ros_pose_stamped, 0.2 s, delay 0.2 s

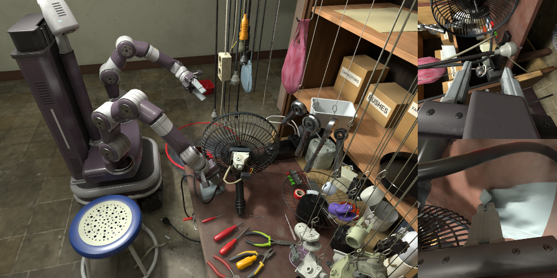R 477 -380 45, 53 1 -85, -84 -12 -53, 2. L 490 38 240, 48 -82 -32, 6 39 -92, 50. Camera 280 -1108 915, 16 75 -64, 98 -20 0
right_pose: {position: {x: 0.4774, y: -0.3805, z: 0.0451}, orientation: {x: -0.721, y: 0.635, z: -0.205, w: 0.185}}
right_gripper: {position: 0.0020}
left_pose: {position: {x: 0.4897, y: 0.0375, z: 0.2404}, orientation: {x: -0.111, y: 0.805, z: -0.539, w: 0.222}}
left_gripper: {position: 0.0497}

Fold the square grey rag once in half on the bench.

right_pose: {position: {x: 0.4791, y: -0.3790, z: 0.0449}, orientation: {x: -0.719, y: 0.635, z: -0.206, w: 0.192}}
right_gripper: {position: 0.0000}
left_pose: {position: {x: 0.4896, y: 0.0377, z: 0.2405}, orientation: {x: -0.111, y: 0.805, z: -0.539, w: 0.222}}
